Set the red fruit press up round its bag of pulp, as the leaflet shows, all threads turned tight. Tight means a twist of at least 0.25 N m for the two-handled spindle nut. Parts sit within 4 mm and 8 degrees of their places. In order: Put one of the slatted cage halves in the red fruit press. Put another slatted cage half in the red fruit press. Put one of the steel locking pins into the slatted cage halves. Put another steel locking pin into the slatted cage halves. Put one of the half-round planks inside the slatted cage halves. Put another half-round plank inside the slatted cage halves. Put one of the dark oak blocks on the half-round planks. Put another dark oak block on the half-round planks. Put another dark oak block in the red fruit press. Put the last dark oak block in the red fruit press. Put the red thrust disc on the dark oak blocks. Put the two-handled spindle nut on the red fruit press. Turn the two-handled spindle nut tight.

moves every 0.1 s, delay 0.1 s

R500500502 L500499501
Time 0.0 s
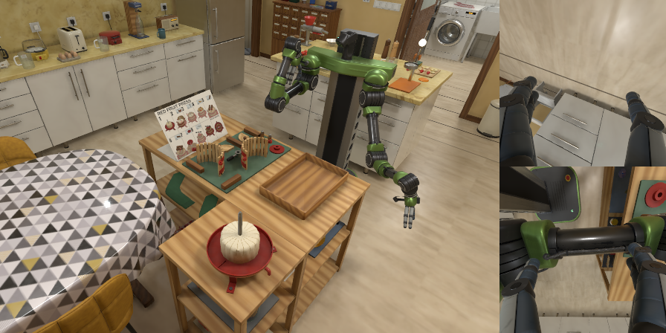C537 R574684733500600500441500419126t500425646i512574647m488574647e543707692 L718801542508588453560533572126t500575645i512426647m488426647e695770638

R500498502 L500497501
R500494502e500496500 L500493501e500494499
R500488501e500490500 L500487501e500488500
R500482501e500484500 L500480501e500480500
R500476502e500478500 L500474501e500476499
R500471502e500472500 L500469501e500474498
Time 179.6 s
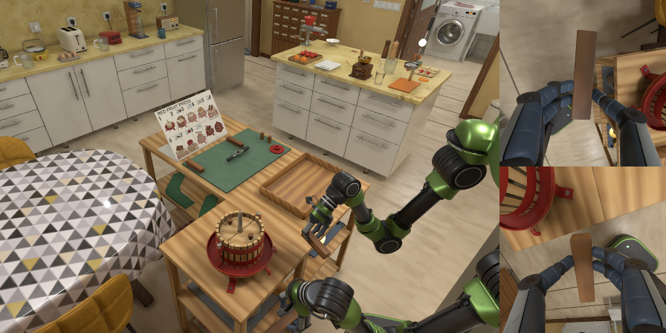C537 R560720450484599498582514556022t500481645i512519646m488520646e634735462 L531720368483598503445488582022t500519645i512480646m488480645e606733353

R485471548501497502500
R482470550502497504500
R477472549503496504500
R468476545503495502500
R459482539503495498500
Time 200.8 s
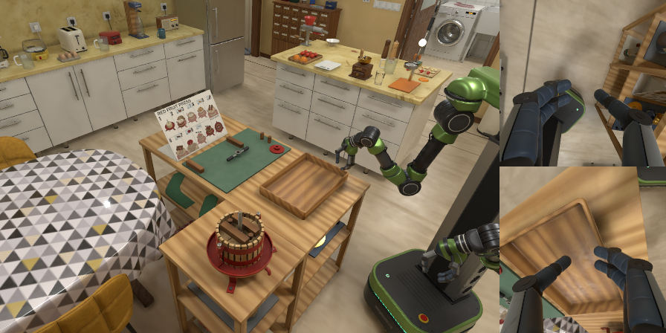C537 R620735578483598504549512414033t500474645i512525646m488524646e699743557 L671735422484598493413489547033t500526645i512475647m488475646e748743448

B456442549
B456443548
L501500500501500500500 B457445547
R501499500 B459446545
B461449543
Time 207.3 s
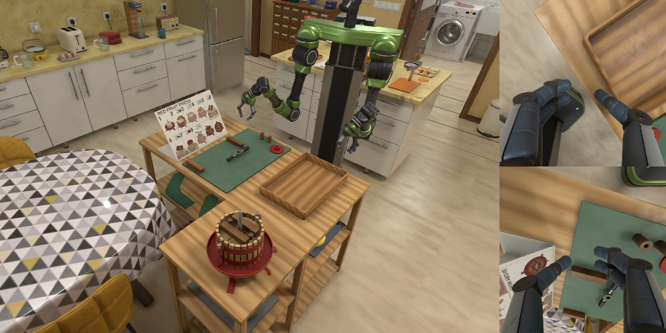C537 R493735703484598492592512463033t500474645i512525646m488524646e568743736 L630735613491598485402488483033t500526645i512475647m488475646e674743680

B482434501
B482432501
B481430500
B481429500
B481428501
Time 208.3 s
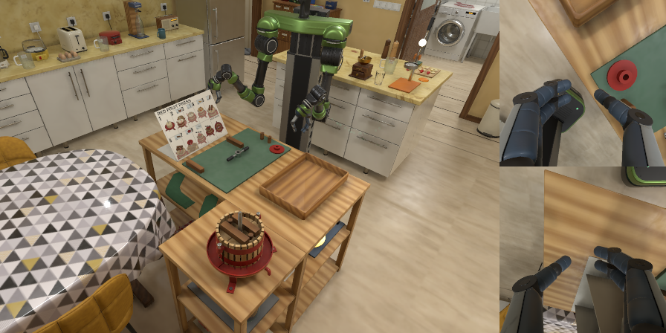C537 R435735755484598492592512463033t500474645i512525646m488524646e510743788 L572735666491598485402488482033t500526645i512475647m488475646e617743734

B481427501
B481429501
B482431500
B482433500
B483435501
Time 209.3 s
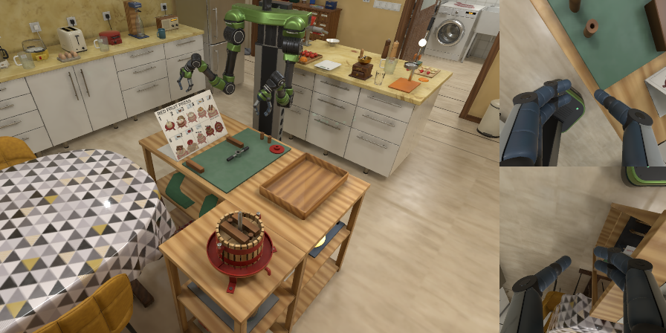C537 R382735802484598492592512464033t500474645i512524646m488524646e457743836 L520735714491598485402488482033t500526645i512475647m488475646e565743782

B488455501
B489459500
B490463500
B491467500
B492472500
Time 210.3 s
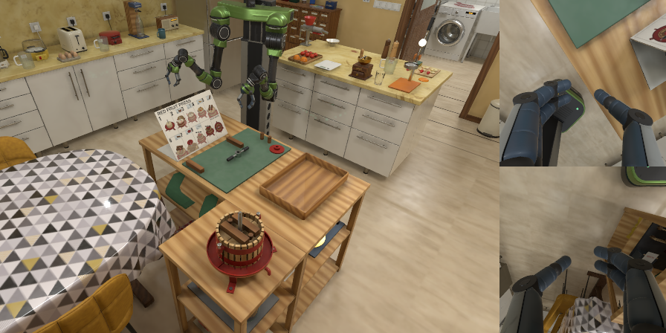C537 R360735823484598492592512464033t500474645i512525646m488524646e434743856 L498735735491598485402488481033t500526645i512475647m488475646e542743803

hold
L502499499t500501500i500499500m500499500
L500494491501497500500t500510500i500491500m500490500
L497489480502494500500t500513500i500488500m500487500
L495483466503491500500
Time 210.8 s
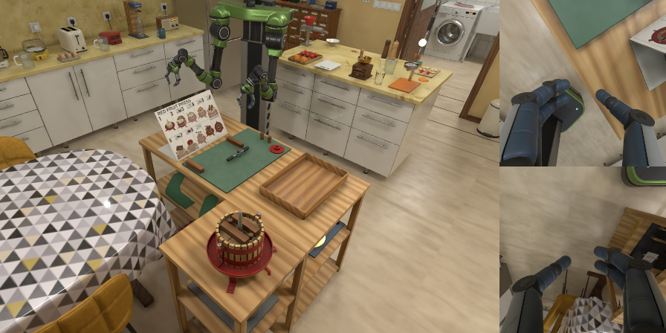C537 R360735823484598492592512464033t500474645i512525646m488524646e434743857 L497733732492599486403489478047t500533645i512468647m488468646e540743799

L495480456503488500500
L494478447504486500500
L493480441504485500500
L492484437504485500500
L492489436503485499500
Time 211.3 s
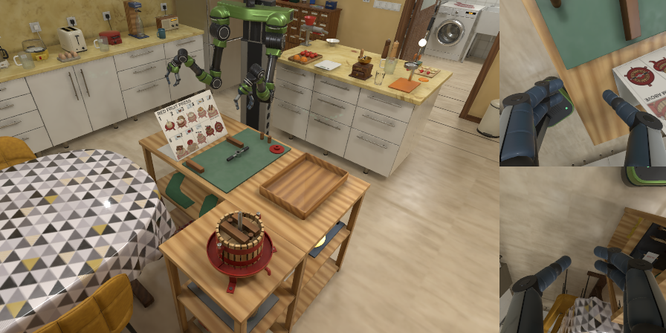C537 R360735823484598492592512464033t500474645i512525646m488524646e435743857 L494725708494599491410491458058t500539645i512463647m488463646e533734776

L492497436503485499500
L492505436503486499500
L493515437503486499500
L493523440502486499500
L494530445502486499500
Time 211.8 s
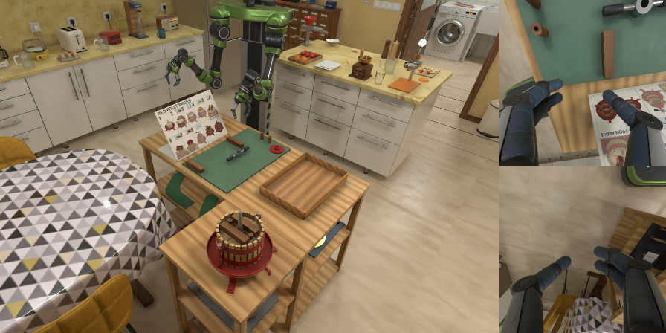C537 R360735823484598492592512464033t500474645i512525646m488524646e435743857 L490728680498600497421496439059t500539645i512463647m488463646e528723759

L494534451502487499500
L495533459501488499500
L496529468500490499500
L498522478500493499500
L499515486
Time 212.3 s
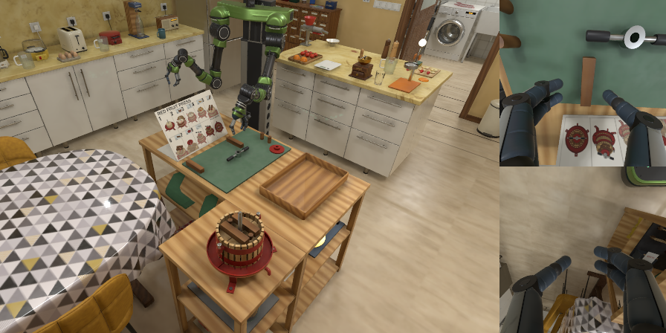C537 R360735823484598492592512464033t500474645i512525646m488524646e435743857 L488741662500600501432500426059t500539645i512463647m488463646e526715752

L500508493499498500500
L500503497
hold
hold
hold
hold
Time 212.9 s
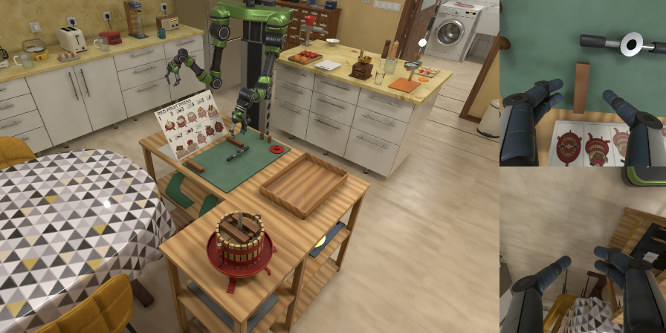C537 R360735823484598492592512464033t500474645i512525646m488524646e435743857 L488744660500600500434500425059t500539645i512463647m488463646e526715751

hold
L500499501
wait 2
L500508502t500495500i500505500m500505500
L501517502
L501525503t500495500i500505500
L501526502t500495500i500505500m500505500
L501524502t500495500i500505500m500505500
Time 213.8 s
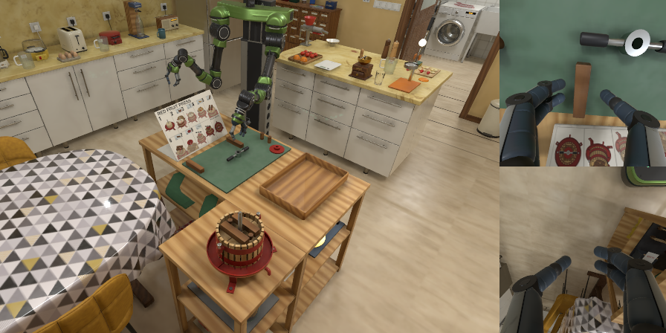C537 R360735823484598492592512464033t500474645i512525646m488524646e435743857 L488750660500600500434500425049t500534645i512468647m488467646e526717753

L500520501t500495500i500505500
L500514501500500500500t500495500i500505500m500505500
L500510501t500495500i500505500m500504500
Lt500495500i500505500m500504500
L501502501t500495500i500505500m500504500
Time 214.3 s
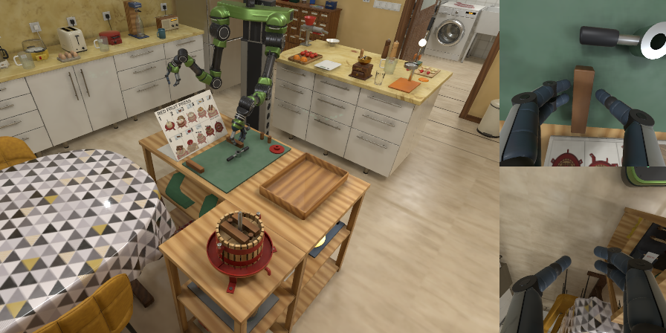C537 R360735823484598492592512464033t500474645i512525646m488524646e435743857 L487758661500600500434500425035t500526645i512475647m488474646e526718755

Lt500495500i500505500m500504500
Lt500495500i500505500m500504500
Lt500495500i500505500m500504500
Lt500501500i500500499m500504500
Li500500499m500504500
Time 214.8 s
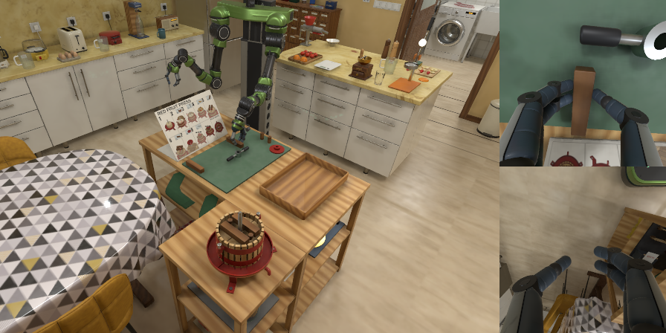C537 R360735823484598492592512464033t500474645i512524646m488524646e435743857 L488758661500600500434500425026t500522646i512479647m488479647e526718755

Lt500489496i500509497m500506498
Lt500478491i500517494m500513495
R499498501 L500497501t500471486i500523491m500519492
R493493505 L500488501t500473487m500520492
R484486509 L501477501
R474479514 L505466503500501500500t500475488
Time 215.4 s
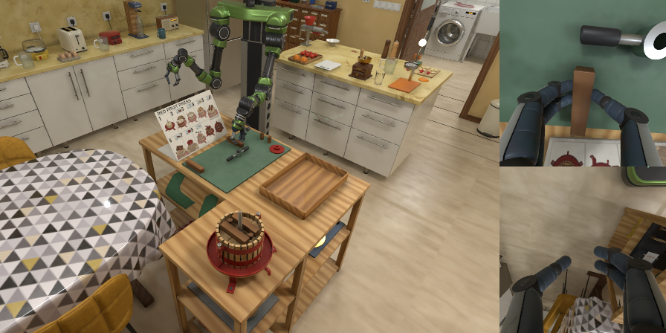C537 R358734823484598492592512464033t500474645i512525646m488524646e432742856 L488756661500600500434500425022t500519644i512480646m488480646e526718754

R467473517 L512461507500502500500
R462469520 L526465515500505500500
R462467521 L540473524500507500500
R466470519 L549482530501510500500
R472474516 L553486534501511500500
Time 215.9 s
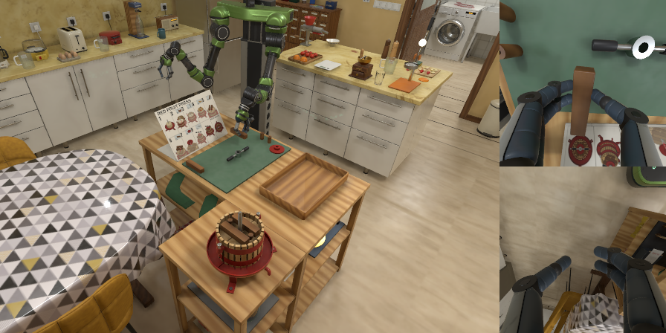C537 R343722831484598492593512464033t500474645i512524646m488524646e414736851 L497742666500600499429499429021t500519644i512480646m488480646e532721757

R479481512 L550489538501512500500
R486487508 L546491543501512500500
R493493505 L538493550501513500500
L530495555501513500500
L519498560501513500500
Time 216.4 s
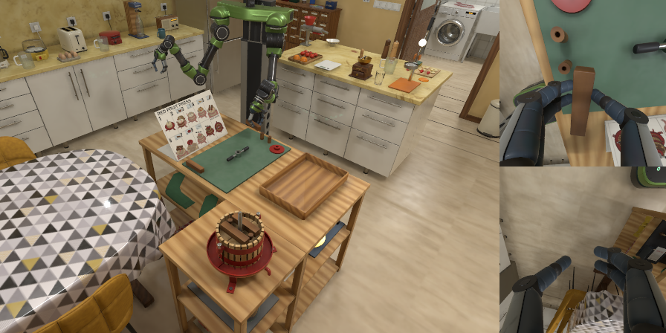C537 R335715835484598492593512464033t500474645i512525646m488524646e406733851 L517738684500600499417499444021t500519644i512480646m488480646e542731768

R500499501 L509502562501513500500
L498506562501513500500
L488511561502513500500t500476489i500523491
L477515557502513500500
L470518552501512500500
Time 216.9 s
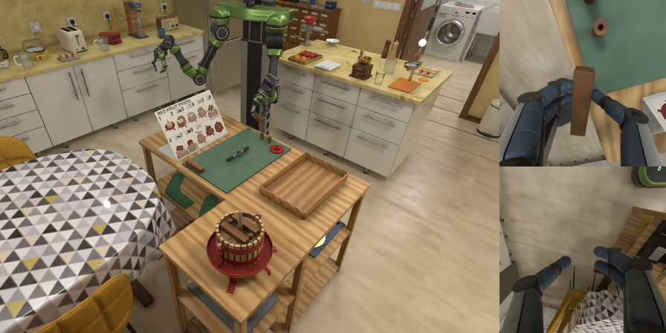C537 R335715835484598492592512464033t500474645i512525646m488524646e406733851 L518740711500600499408499461021t500519644i512480646m488480646e543739786

L466519547501511500500
L466518542501510500500
L470515536501508500500
L476513529501506500500
L483509521500504501500
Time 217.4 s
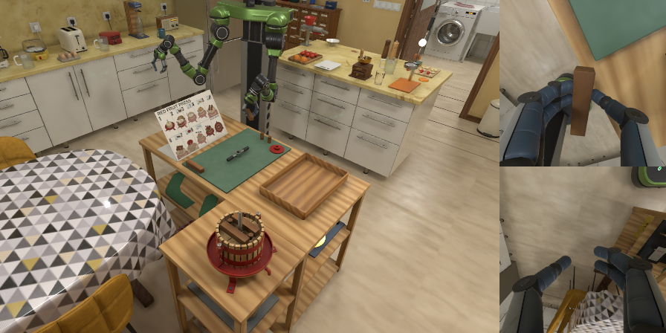C537 R335715835484598492592512464033t500474645i512525646m488524646e406733851 L505747729500600500403500475021t500519644i512480646m488480646e542743799

L489506514500503501500
L495503508
hold
hold
hold
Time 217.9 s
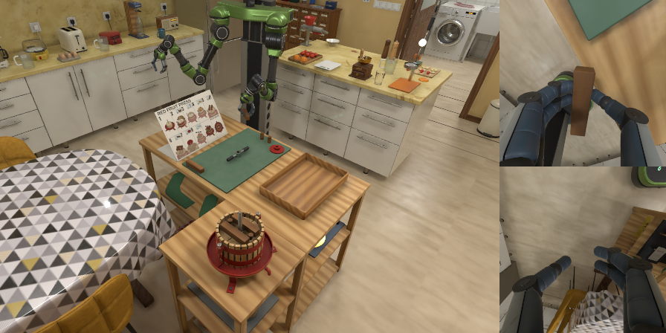C537 R335715835484598492592512464033t500474645i512525646m488524646e406733851 L500750735500600500402500479021t500519644i512480646m488480646e542744804

L501499501
R501496501e500496500 L501496501e500496499
R501489501e500490500 L501490501e500490499
R501481500e500482500 L501482501t500476490m500521491e500482499
R502474500e499476499 L501474500e499477498
R502468500e496472498 L501468500e498474495
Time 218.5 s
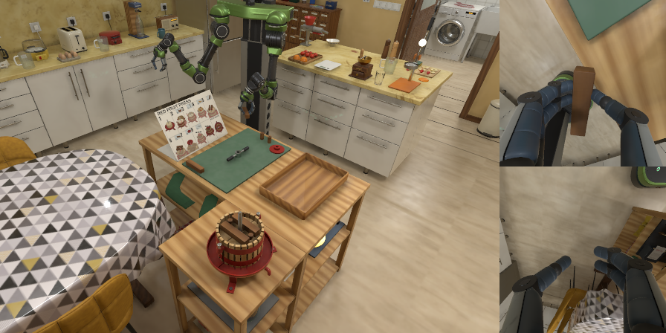C537 R335709835484598492592512464033t500474645i512525646m488524646e406728851 L500744735500600500402500479022t500519644i512480646m488480646e542739804

R501469501e497472498 L501469500e498474496
R501471501e497473499 L501471501e499474497
R501475501e500475500 L501475501e500475499
R501475501e500475500 L501475501e500475499
R501475501e501475500 L501475501e500475499
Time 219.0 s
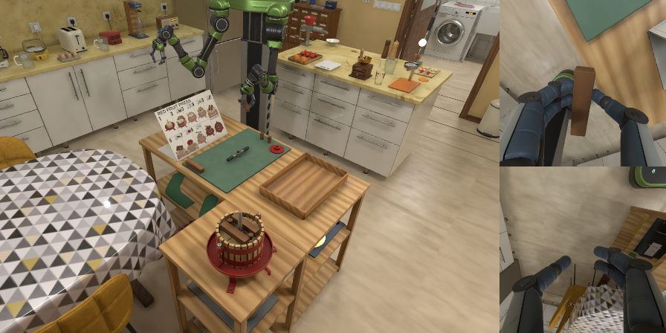C537 R335697835484598492592512464033t500474645i512525646m488524646e405716850 L500732735500600500402500479022t500519644i512481646m488480646e542727804

R501473501e500474499 L501474500e499474498
R501473500e500474499 L501473500e499474498
R501473500e500474499 L501474500e500474499
R502474500e500474500 L501474501e500474499
R502475501e501475500 L501475501e500475500
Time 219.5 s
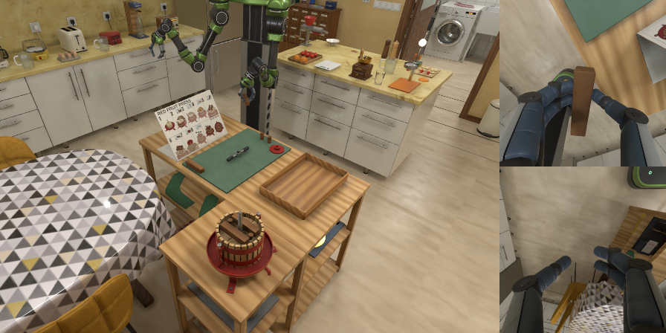C537 R335685835484598492592512464033t500474645i512525646m488524646e405704850 L500720735500600500402500479022t500519644i512481646m488480646e542716803

R502479501e503477501 L501479501e501475502
R501485501e505482502 L501485501e501480503
hold
hold
hold
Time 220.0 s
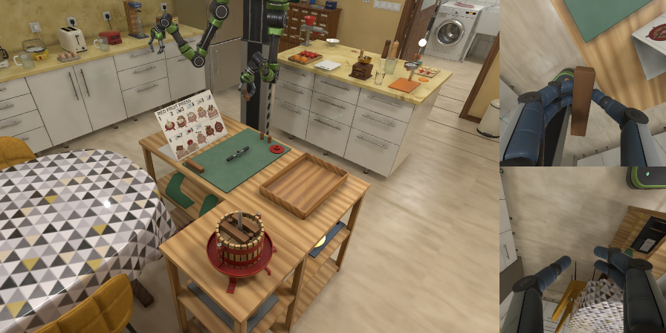C537 R335680835484598492593512464033t500474645i512524646m488524646e406698851 L500715735500600500402500479022t500519644i512481646m488480646e543709805

L501499500
hold
hold
B500501502
B502506511
B506515524
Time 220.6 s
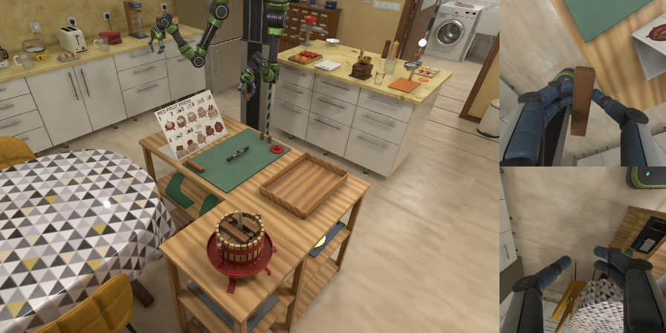C537 R335680834484598492593512464033t500474645i512524646m488524646e407698849 L500715735500600500402500478022t500519644i512481646m488480646e544709804

B509525538
B511533551
B512539561
B514544569
Lt500476490i500524490 B514547573
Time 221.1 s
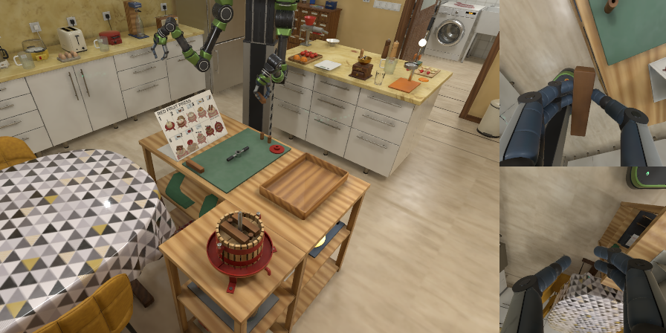C537 R355680793486598490597512481033t500474645i512525646m488524646e425698817 L535715723500600500408500462022t500519644i512481646m488480646e568709800

B514548575
B514547574
B514545571
B513540563
B511534553
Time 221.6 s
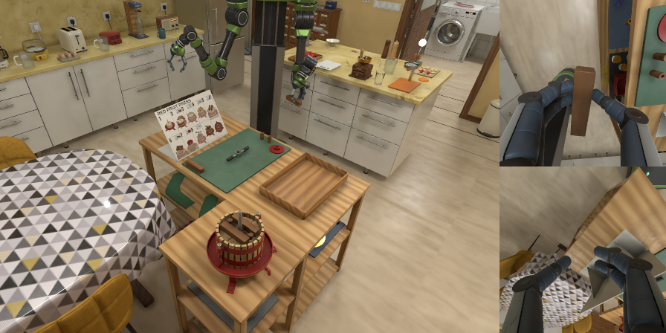C537 R398680738489598486599512508033t500474645i512525646m488524646e458698781 L590715720500600500421500439022t500519645i512481646m488481646e600709801

B509526541
B506517528
B503508514
B503501509
B509497518
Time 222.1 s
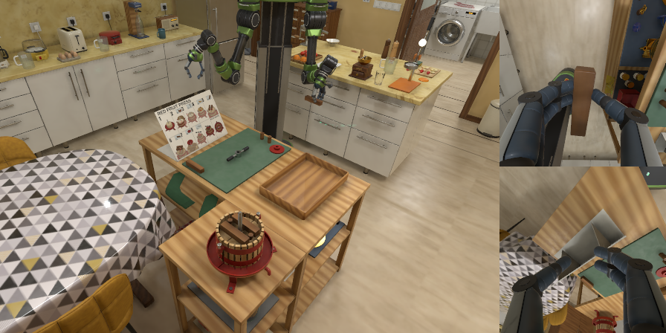C537 R420679720490598485597512519033t500474645i512525646m488524646e471698770 L613715722499600500429499430022t500519645i512481646m488481646e611709804

B518495534
B526494549
B533494560
B537493568
B538493572
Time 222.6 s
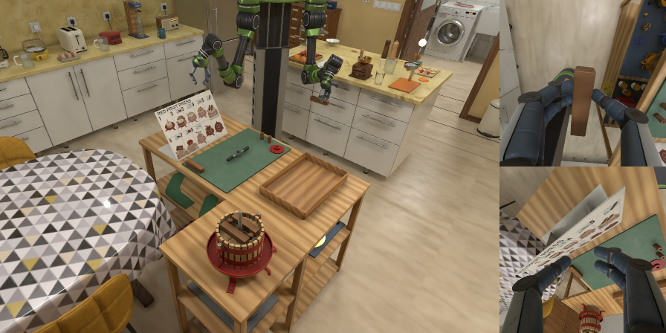C537 R438680687493598483593512534033t500474645i512524646m488524646e483698742 L628714721500600500441500419022t500519645i512481646m488481646e614709801

B537493572
B535493568
B531494560
B526495549
B518496535
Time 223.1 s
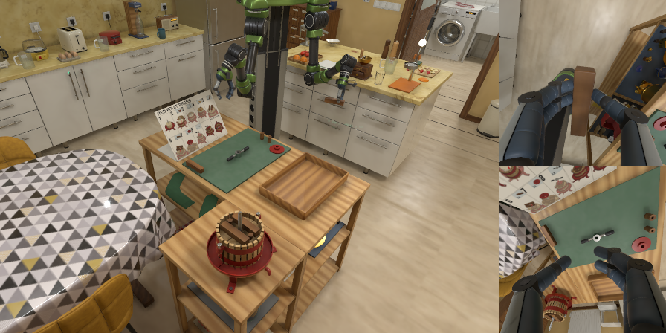C537 R476680645497598483582512556033t500474645i512525646m488524646e505698711 L652715724500600500462500407022t500519645i512481646m488481646e619709799

B510497520
hold
hold
hold
hold
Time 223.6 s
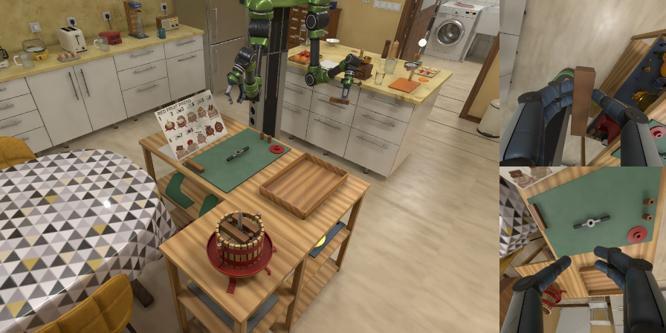C537 R484680638498598482579512560033t500474645i512525646m488524646e508698707 L656714726500600500467500406022t500519645i512481646m488481646e619709798

hold
R501500500
R500503502e500504500 L500503501e500504500
R499508503e500510500 L499508503e500510500
R499516502e500518499 L499517503e500518500
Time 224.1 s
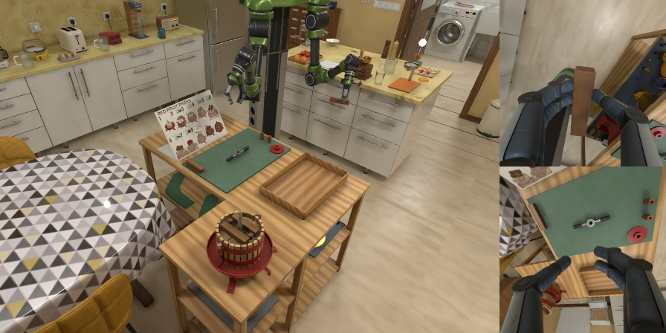C537 R485681638498598482579512560033t500474645i512525646m488524646e508699707 L656715725500600500467500406022t500519645i512481646m488481646e619710798

R500523501e501523500 L500524502e500523500
R501530501e501528504 L501531500t500477491m500521491e499526502
R501531501e501528504 L501531500e499526502
R500528502e501527502 L500528501e499526501
R500524502e500525500 L500524502e500525500
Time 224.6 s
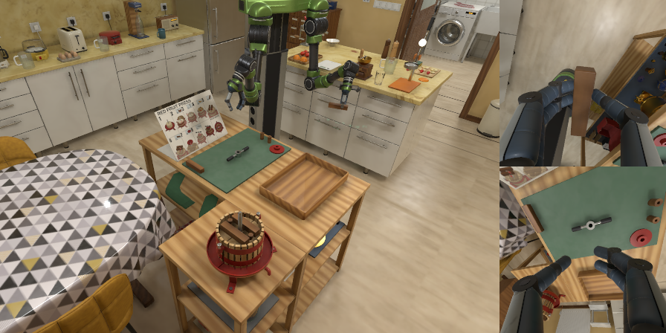C537 R485692638498598482579512560033t500474645i512525646m488524646e509711708 L656727725500600500467500406022t500520645i512481646m488481646e619721799

R500523502e500525500 L500523502e500525499
R500524501e500524499 L500524501e501525499
R500525501e500525500 L500525501e500525499
R500524501e500525499 L500524501e501525499
R500524501e500525499 L500524501e501525499
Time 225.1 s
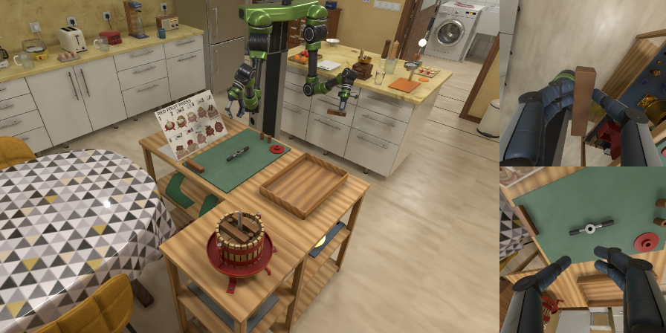C537 R485704638498598482579512560033t500474645i512525646m488524646e509722708 L656738725500600500467500406022t500520645i512482646m488481646e619732799

R500523501e500525499 L500524501e501525499
R500523501e500524499 L500523501e501525499
R500519501e500523496 L500519501e502524497
R500513502e499518495 L500513501e503520496
hold
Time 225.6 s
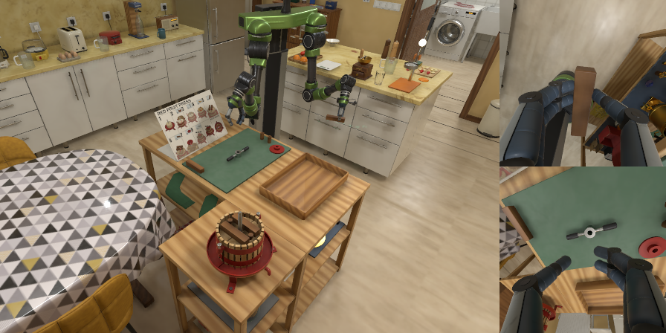C537 R485714638498598482579512560033t500474645i512525646m488524646e509732707 L656749725500600500467500406022t500520645i512482646m488481646e619743799

hold
hold
hold
R500500501
hold
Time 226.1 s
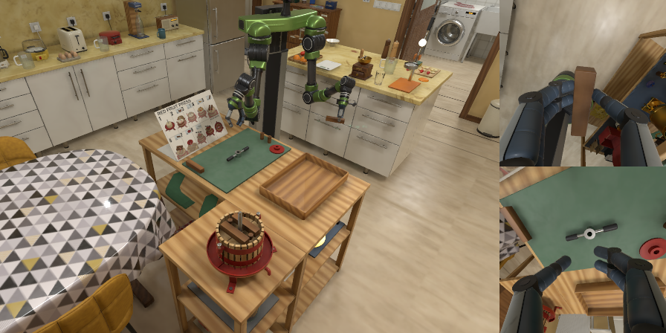C537 R484715638498598482579512560033t500474645i512525646m488524646e508733706 L656749725500600500467500406022t500520645i512482646m488481646e619744798

R498501497t500493500i500508500m500508500
R492504490501499500500t500487500i500513500m500513500
R484508480502498500500
R477513470503497500500t500493500
R471516462503497500500
R465518457503496501500
